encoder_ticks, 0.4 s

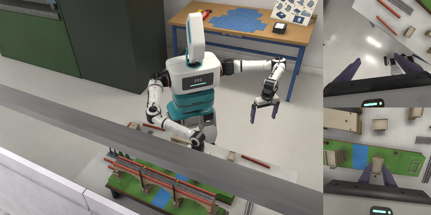R joints 87 20 -89 60 -92 89 -98, 590 -149 110, 0 0 -100, 67 74 0, 37. L joints 107 65 -94 108 101 -99 44, 420 320 222, 0 0 -100, 0 -100 0, 128. Torso joints 362. Base. Camera 1553 -479 1444, -75 12 -64, 23 97 -8
3043,2273,1039,2730,1001,3063,933,37,3269,2783,982,3280,3195,922,2553,128,362,0,0,2048

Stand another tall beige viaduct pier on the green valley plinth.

3034,2273,1036,2730,997,3054,935,31,3269,2783,982,3280,3195,922,2553,128,362,0,0,2048
